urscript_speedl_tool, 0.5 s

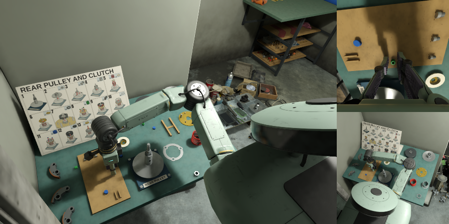R -170 818 477, 0 100 0, -37 0 93, 21. Base. Camera 1699, 5 71 71, 100 -7 0

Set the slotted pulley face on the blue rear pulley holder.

speedl(in_tool([-0.023, 0.020, -0.029, 0.00, 0.00, 0.00]), a=5)
rq_move(128)
set_base([0.000, 0.000, 0.000])
